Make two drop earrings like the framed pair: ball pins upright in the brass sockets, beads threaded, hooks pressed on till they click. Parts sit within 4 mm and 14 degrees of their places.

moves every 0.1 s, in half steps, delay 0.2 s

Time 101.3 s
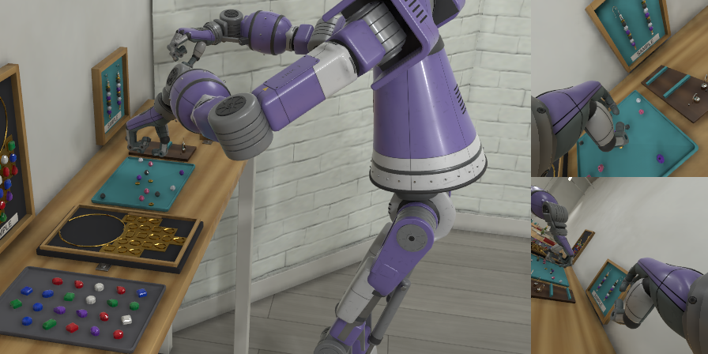C526 R450644708453574453447433448008t517531606i518564608m506543574r490540566e550625718 L442671617500600501594501466008t517469606i518436607m506457574r490460566e497618539

hold
hold
hold
L499518502
L499536502
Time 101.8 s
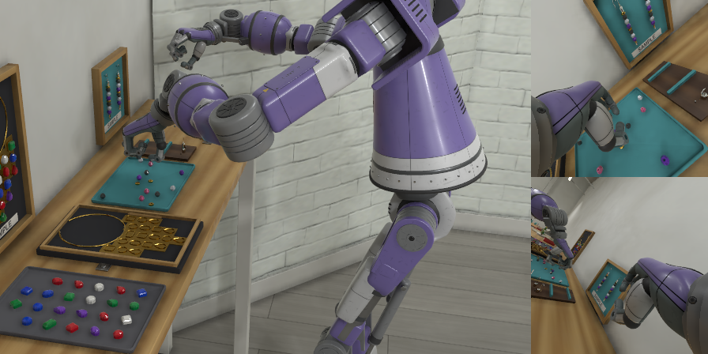C526 R450644708453574453447433448008t517531606i518564608m506543574r490540566e550625718 L441673617499600500594501466008t517469606i518436607m506457574r490460566e497619539

L502542501
L502536501
L500526500
L500518500
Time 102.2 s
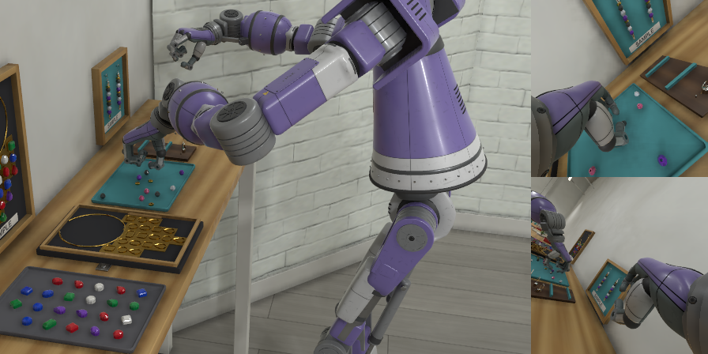C526 R450644708453574453447433448008t517531606i518564608m506543574r490540566e550625718 L441680617500600500594501466008t517469606i518436607m506457574r490460566e498622541

hold
hold
Lt500498501i500502501
Lt500496501i500504501
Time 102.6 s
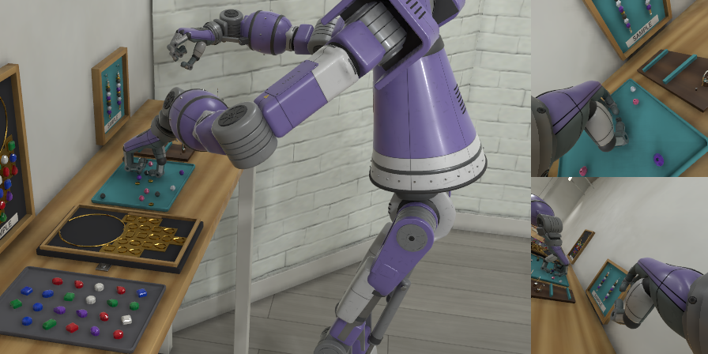C526 R450644708453574453447433448008t517531606i518564608m506543574r490540566e550625718 L441683617499600500594501466008t517469606i518436607m506457574r490460566e498623541

hold
Lt500497500i501505500
Lt500498500i501505500
Li501505500
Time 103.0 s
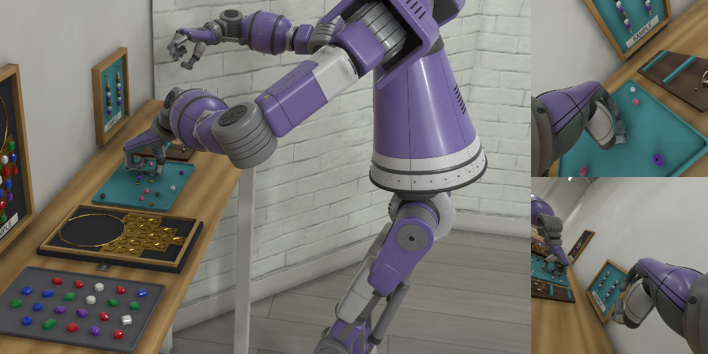C526 R450644708453574453447433448008t517531606i518564608m506543574r490540566e550625718 L441683617499600501594501466003t517466607i518440608m506457574r490460566e498623541

Lt500501499i500501499
L501504498m500500498r500500498
L501500498t500498498i500502499m500500497r500500497
L502484501m500500497
